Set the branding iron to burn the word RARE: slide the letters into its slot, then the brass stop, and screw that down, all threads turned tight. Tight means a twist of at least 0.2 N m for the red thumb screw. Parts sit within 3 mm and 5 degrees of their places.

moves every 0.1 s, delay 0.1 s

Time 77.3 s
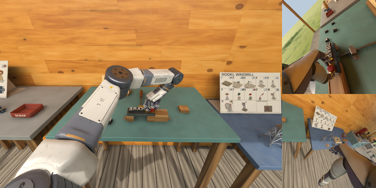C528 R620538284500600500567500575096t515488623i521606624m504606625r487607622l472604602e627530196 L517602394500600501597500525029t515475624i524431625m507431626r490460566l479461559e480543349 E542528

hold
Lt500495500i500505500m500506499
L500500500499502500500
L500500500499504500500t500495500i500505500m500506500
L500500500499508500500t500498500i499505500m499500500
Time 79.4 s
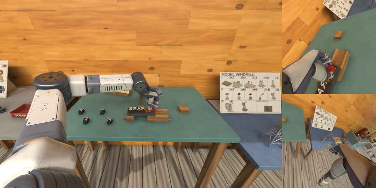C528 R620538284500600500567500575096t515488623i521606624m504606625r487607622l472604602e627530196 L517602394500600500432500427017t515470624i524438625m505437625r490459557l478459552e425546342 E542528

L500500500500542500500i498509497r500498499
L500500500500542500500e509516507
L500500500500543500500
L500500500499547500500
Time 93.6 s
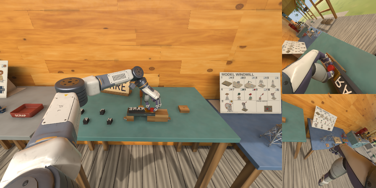C528 R620538284500600500567500575096t515488623i521606624m504606625r487607622l472604602e627529196 L517602394500600500408500538017t516469624i523437625m506437625r489457556l478459551e439553349 E542528

L501499500499555501500e573500506
L500499499500543501500
L500499499500529501500t500472489i498516494
L500499499500515501500
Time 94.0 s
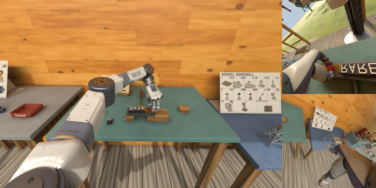C528 R620538284500600500567500575096t515488623i521606624m504606625r487607622l472604602e626529196 L517602394501600500457500590017t516469624i523437625m506437625r489457556l478459551e465554352 E542528

hold
hold
hold
L500499499500498501500t500478492i498511496m500511495
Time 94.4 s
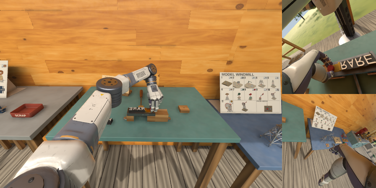C528 R620538284500600500567500575096t515488623i521606624m504606625r487607622l472604602e627530196 L517602394501600500470500595017t515469624i524437625m506437625r489457556l478459551e470554352 E542528

L500499499500493501500t500492498i499504499m500504499
L500498499500479500500t500501500i500499500m500499500
L500498500500465500500t501503500i500496500m500497500e454497500
L499498500501453500500t501504500i500494500m500495500
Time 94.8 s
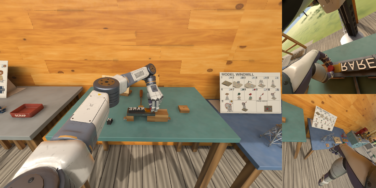C528 R620538284500600500567500575096t515488623i521606624m504606625r487607622l472604602e626530196 L517602394499600500457500590020t514472624i524437625m506437626r489457556l478459551e465554352 E542528

L499498500501446500500t501504500i500494500m500495500r500500503l500501501
L499499500500442500500i500497500r500501504l501502505e434496485
L499499500500442499500t500501500m500499500r500502507l500501504
L500500499500447499500r500501504e455492483
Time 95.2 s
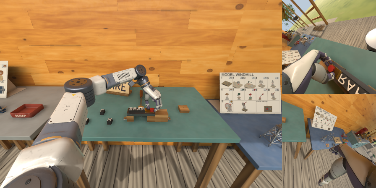C528 R620539284500600500567500575096t515488623i521606624m504606625r487607622l472604602e627530196 L517602394499600500408499538030t515476624i524431625m506431626r490458558l478460553e440553349 E542528

L500500500501452499500r500499503l500500502
L500500500501456500500r500500502
L500500500500457500500l501500502
L500500500500458499500r500500502l501500502
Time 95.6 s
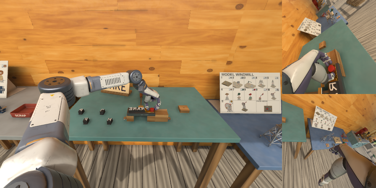C528 R620538284500600500567500575096t515488623i521606624m504606625r487607622l472604602e627530196 L516601394499600500408499462030t515476624i524431625m506431626r490459564l478460557e425550342 E542528

L501500500500457500500r500500502
L500500500500456500500e508500504
L501500500501454500500r500501501l500500501e515505508
L500501501501450500500
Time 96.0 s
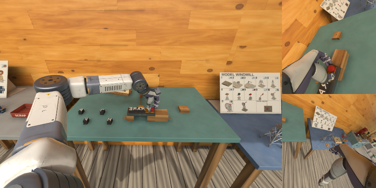C528 R620538284500600500567500575096t515488623i521606624m504606625r487607622l472604602e627530196 L517601394500600499440499420030t515476624i524431625m506431626r490459565l478460558e425549342 E542528

L501500501500445500500
L501500501500442501500l501501501e547486514
L501500500500442501500e554482512
L501499500500441501500
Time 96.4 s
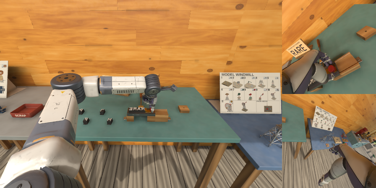C528 R620538284500600500567500575096t515488623i521606624m504606625r487607622l472604602e627530196 L517601394500600500521500402030t515476624i524431625m506431626r490460566l479461560e443545349 E542528

L500499500500441501500e556493507
L500502499499441501500e555493503
L500502499499442501500e554490499
L501501500499442501500e551493496
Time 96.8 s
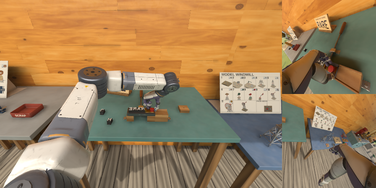C528 R620538284500600500567500575096t515488623i521606624m504606625r487607622l472604602e627530196 L517601394501600500581500442030t515476624i524431625m506431626r490460566l479461560e460543351 E542528

L501500500500445501500
L500501500500457501500e532504496
L500502500500472500500e521499496
L500499501501486500500
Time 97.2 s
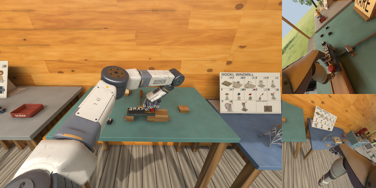C528 R620538284500600500567500575096t515488623i521606624m504606625r487607622l472604602e627530196 L517602394499600500598501518030t515476624i524431625m506431625r490460566l479461560e479542349 E542528

L500499500500495500500
hold
L500501500
hold
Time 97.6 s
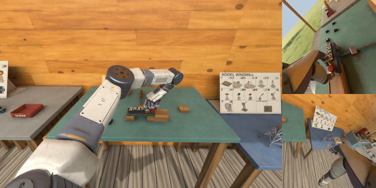C528 R620538284500600500567500575096t515488623i521606624m504606625r487607622l472604602e627530196 L517602394499600500597501526030t515476624i524431625m506431625r490460566l479461560e480542349 E542528

hold
L499500500500501499500t500495500i500505500m500505500
L499500500500503499500
L499500500500508500500t500495500i500505500m500506500
